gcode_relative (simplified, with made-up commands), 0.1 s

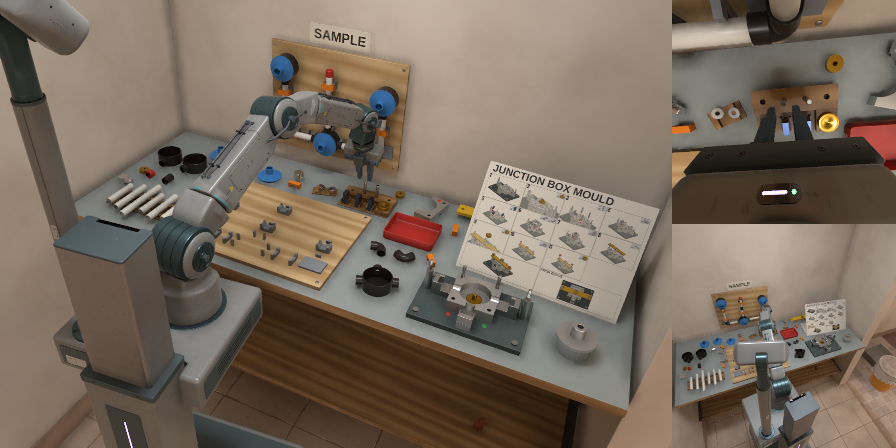R 758 -208 943, 24 -3 -97, -11 -99 0, 23. Base. Camera -752 -588 1868, 78 24 -58, 32 -95 4

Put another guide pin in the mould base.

G91 G1 X0.8 Y0.1 Z-3.6
